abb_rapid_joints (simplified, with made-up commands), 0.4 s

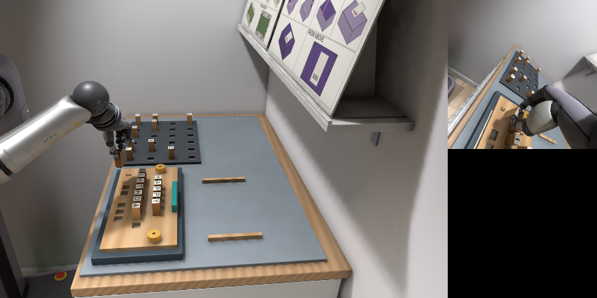R joints 162 103 37 123 -70 -81 -32, 370 -250 128, 1 1 -100, 48 88 1, 5, tips 13 26 104, 13 51 105, 6 38 53, -8 36 47. Torso joints 750. Base. Camera 389 -1061 552, 26 84 -47, 96 -28 3
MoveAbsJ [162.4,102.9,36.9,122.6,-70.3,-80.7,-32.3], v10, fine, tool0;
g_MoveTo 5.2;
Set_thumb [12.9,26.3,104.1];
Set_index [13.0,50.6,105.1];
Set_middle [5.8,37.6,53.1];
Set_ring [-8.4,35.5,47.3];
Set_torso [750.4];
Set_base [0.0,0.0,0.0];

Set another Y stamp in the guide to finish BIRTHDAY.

MoveAbsJ [148.3,112.2,57.1,122.5,-87.0,-83.1,-11.6], v300, fine, tool0;
g_MoveTo 0.0;
Set_thumb [13.6,39.6,99.7];
Set_index [15.0,36.7,100.1];
Set_middle [5.7,37.1,53.7];
Set_ring [-8.3,35.1,47.3];
